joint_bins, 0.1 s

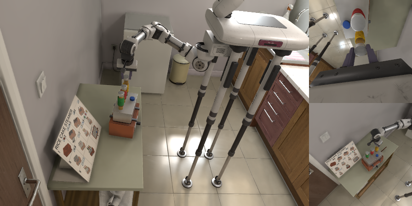R joints 27 111 -87 94 106 -104 -23, 722 149 330, 0 -23 -97, 100 0 0, 34. Torso joints 672. Base. Camera 715 1347 1113, -12 -77 -62, -99 6 12

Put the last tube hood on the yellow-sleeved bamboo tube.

128 127 128 128 127 129 128 72 128 128 128 128
